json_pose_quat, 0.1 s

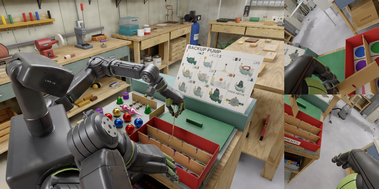R 218 -259 1124, 0 0 -100, 100 0 0, 96, tips 15 -12 123, 21 106 124, 4 106 125, -13 107 122, -28 104 102. L 540 36 1027, 7 -1 -100, -75 65 -5, 0, tips 15 -40 124, 24 -53 126, 6 -53 125, -10 -42 56, -22 -42 51. Base. Camera 72 -526 1531, 41 77 -48, 87 -49 -3
{"right": {"position": [0.218, -0.259, 1.124], "rotation": [0.001, -0.707, -0.707, 0.001], "gripper": 0.096, "thumb": [0.015, -0.012, 0.123], "index": [0.021, 0.106, 0.124], "middle": [0.004, 0.106, 0.125], "ring": [-0.013, 0.107, 0.122], "little": [-0.028, 0.104, 0.102]}, "left": {"position": [0.540, 0.036, 1.027], "rotation": [0.029, -0.415, 0.909, -0.017], "gripper": 0.000, "thumb": [0.015, -0.040, 0.124], "index": [0.024, -0.053, 0.126], "middle": [0.006, -0.053, 0.125], "ring": [-0.010, -0.042, 0.056], "little": [-0.022, -0.042, 0.051]}, "base": [0.000, 0.000, 0.000]}

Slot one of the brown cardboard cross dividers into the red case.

{"right": {"position": [0.218, -0.260, 1.124], "rotation": [0.000, -0.707, -0.707, 0.000]}, "left": {"position": [0.532, -0.017, 1.027], "rotation": [0.033, -0.343, 0.938, -0.025], "thumb": [0.017, -0.056, 0.118], "index": [0.022, -0.044, 0.122], "middle": [0.005, -0.045, 0.121], "ring": [-0.011, -0.042, 0.056], "little": [-0.021, -0.041, 0.051]}}
